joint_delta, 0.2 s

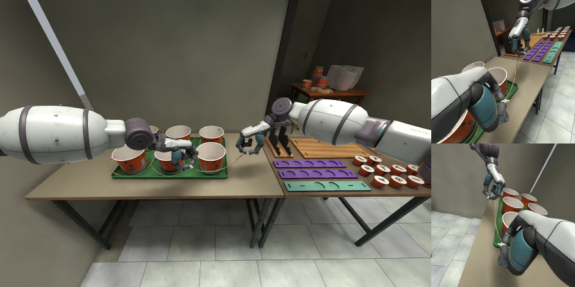R joints 112 45 -90 82 125 -66 -44, 762 -151 975, -24 10 -97, 24 97 4, 0, tips 24 45 133, 27 69 135, 9 56 79. L joints 131 56 -117 115 86 -31 33, 678 112 972, -13 -26 -96, -84 55 -4, 0, tips 24 -44 133, 28 -68 136, 9 -55 79. Torso joints 441. Base. Head 0 35. Camera 222 0 1413, 82 0 -57, 0 -100 0

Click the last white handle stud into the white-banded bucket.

R506521485533477570574501t501508497i501492496m500500500 L448509562544294433758500t501491496i502508496m500500500 B500500500
